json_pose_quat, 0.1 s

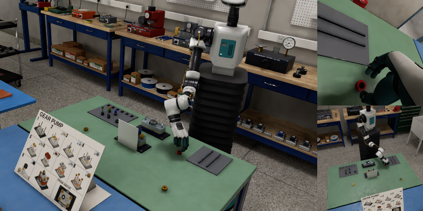R 567 -140 42, 0 0 -100, 73 69 0, 35, tips 15 22 124, 24 72 125, 6 72 125, -10 40 66, -21 39 60. Base. Camera 1917 15 905, -88 -19 -43, -25 96 9
{"arm": {"position": [0.567, -0.140, 0.042], "rotation": [0.001, -0.395, -0.919, 0.001], "gripper": 0.035, "thumb": [0.015, 0.022, 0.124], "index": [0.024, 0.072, 0.125], "middle": [0.006, 0.072, 0.125], "ring": [-0.010, 0.040, 0.066], "little": [-0.021, 0.039, 0.060]}, "base": [0.000, 0.000, 0.000]}

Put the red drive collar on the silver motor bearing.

{"arm": {"position": [0.566, -0.141, 0.032], "rotation": [-0.002, -0.385, -0.923, 0.000], "little": [-0.021, 0.039, 0.059]}}
